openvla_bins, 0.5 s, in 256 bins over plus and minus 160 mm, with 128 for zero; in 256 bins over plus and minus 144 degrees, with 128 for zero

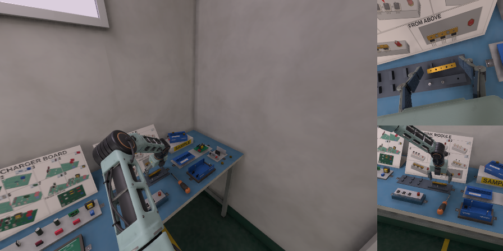R -235 300 944, -33 67 67, 70 -30 64, 106. Base. Camera 1568, 0 -91 -42

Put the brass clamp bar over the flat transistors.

128 135 130 128 128 128 197 128 128 128
